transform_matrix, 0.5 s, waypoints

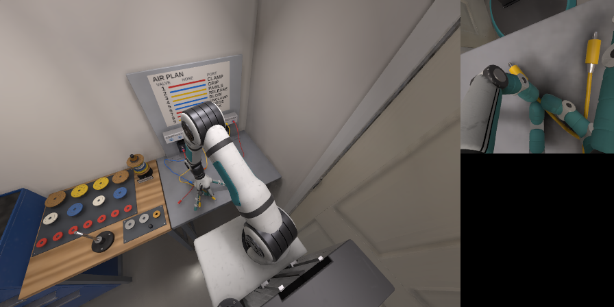R 427 82 14, -38 -10 -92, 89 24 -40, 7, tips 0 -11 132, 111 -36 131, 8 9 133, -7 9 133, -112 -37 129. Base. Camera 12 153 880, 57 -29 -77, -45 -89 0
matrix: -0.261 0.886 -0.384 0.427 0.965 0.242 -0.098 0.082 0.006 -0.396 -0.918 0.014; gripper: 0.007; thumb: 0.000 -0.011 0.132; index: 0.111 -0.036 0.131; middle: 0.008 0.009 0.133; ring: -0.007 0.009 0.133; little: -0.112 -0.037 0.129
base: 0.000 0.000 0.000

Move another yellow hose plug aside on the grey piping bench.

matrix: -0.277 0.884 -0.377 0.427 0.961 0.255 -0.108 0.080 0.000 -0.392 -0.920 0.009; gripper: 0.003; index: 0.113 -0.037 0.129; middle: -0.004 0.008 0.126; ring: 0.000 0.008 0.131; little: -0.113 -0.037 0.129
